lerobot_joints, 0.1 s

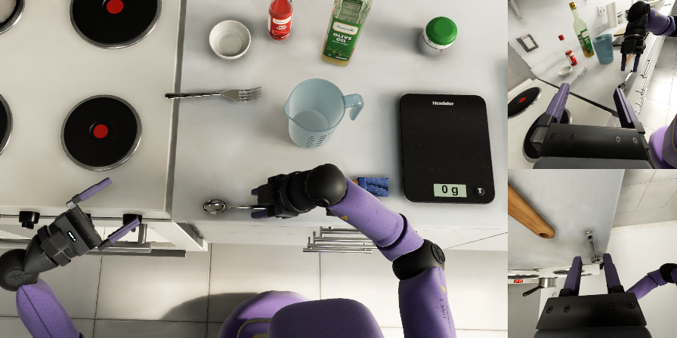R joints 61 11 -50 98 -110 89 -23, 357 84 34, -2 58 -81, -100 -2 1, 32. L joints -1 47 45 100 125 -81 100, 328 309 144, 61 -79 -7, -74 -53 -42, 68. Torso joints 332. Camera 187 84 915, 26 1 -97, 3 -100 0
{"right_j1.pos": 60.9, "right_j2.pos": 11.3, "right_j3.pos": -50.0, "right_j4.pos": 97.8, "right_j5.pos": -109.7, "right_j6.pos": 88.5, "right_j7.pos": -23.1, "right_grip.pos": 47, "left_j1.pos": -0.9, "left_j2.pos": 47.3, "left_j3.pos": 45.0, "left_j4.pos": 100.2, "left_j5.pos": 124.8, "left_j6.pos": -81.1, "left_j7.pos": 99.6, "left_grip.pos": 100, "t1.pos": 332.2}

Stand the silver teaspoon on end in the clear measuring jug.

{"right_j1.pos": 60.1, "right_j2.pos": 12.0, "right_j3.pos": -50.2, "right_j4.pos": 98.3, "right_j5.pos": -109.9, "right_j6.pos": 88.1, "right_j7.pos": -23.5, "right_grip.pos": 47, "left_j1.pos": -0.9, "left_j2.pos": 47.3, "left_j3.pos": 45.0, "left_j4.pos": 100.2, "left_j5.pos": 124.8, "left_j6.pos": -81.1, "left_j7.pos": 99.6, "left_grip.pos": 100, "t1.pos": 332.2}
